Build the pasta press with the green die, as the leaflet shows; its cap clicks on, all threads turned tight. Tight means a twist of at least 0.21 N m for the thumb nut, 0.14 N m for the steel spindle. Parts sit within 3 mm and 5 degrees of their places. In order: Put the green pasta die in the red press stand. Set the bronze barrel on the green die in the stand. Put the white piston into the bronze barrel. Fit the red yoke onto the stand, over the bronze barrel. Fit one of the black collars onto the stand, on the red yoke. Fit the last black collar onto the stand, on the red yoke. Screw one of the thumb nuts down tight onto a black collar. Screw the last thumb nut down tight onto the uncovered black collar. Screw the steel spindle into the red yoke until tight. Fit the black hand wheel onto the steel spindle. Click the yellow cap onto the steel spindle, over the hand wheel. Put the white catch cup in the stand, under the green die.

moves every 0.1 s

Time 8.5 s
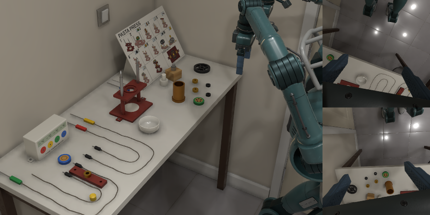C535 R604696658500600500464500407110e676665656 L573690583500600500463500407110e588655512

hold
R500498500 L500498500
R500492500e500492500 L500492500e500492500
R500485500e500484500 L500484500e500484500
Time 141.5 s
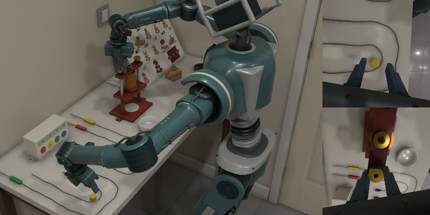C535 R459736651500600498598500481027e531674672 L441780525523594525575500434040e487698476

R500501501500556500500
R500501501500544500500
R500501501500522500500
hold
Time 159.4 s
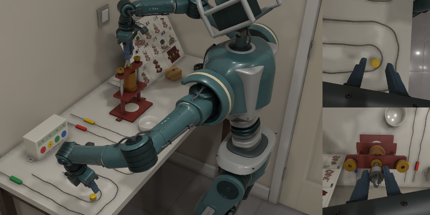C535 R468726664500600499466499406028e539677685 L441780525523594525575500434040e487698476

R499503500500543501500
R499503500500554500500
R499503500500557500500e501495499
R499503501500557500500
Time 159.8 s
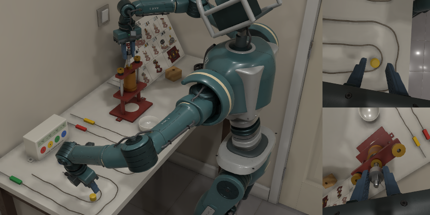C535 R468726664500600499416499446027e539676685 L441780525523594525575500434040e487698476

R499503501500557500500
R499503501500557500500
R499503501500557500500
R499503501500557500500e501493498
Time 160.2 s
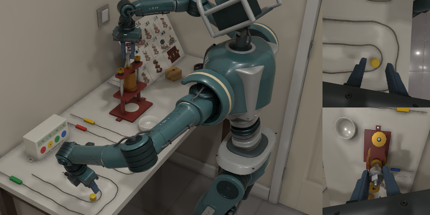C535 R467726664500600498406500534027e539674684 L441780525523594525575500434040e487698476

R499503502500557500500
R500503502500557500500
R500503502501557500500
R500503502501557500500
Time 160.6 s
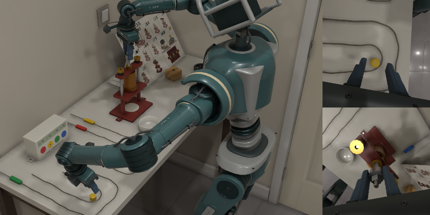C535 R467726664499600498460501592027e540672684 L441780525523594525575500434040e487698476

R500503502500557500500
R500503502500557500500
R501503502500557500500e501491497
R501503501500557500500
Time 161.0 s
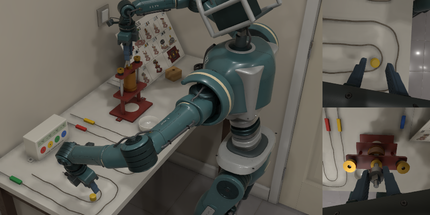C535 R467727664499600498540502592027e540669683 L441780525523594525575500434040e487698476

R501503501500557499500
R501502501500557499500
R501502501500557499500
R501502501500557499500
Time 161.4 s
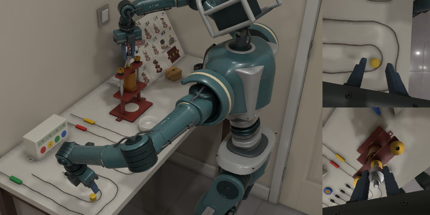C535 R467727664499600498594502534027e540666681 L441780525523594525575500434040e487698476

R501502500500556499500
R501502500500556499500e500490493
R501502500500556499500
R501502500500557499500
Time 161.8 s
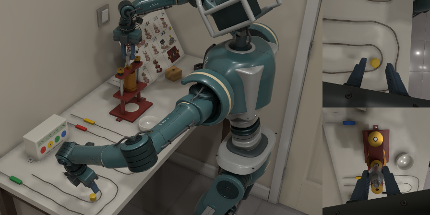C535 R467727664499600498589500455027e541662679 L441780525523594525575500434040e487697476

R501502500500553499500
R500502500500533499500
R500502500500513499500
hold
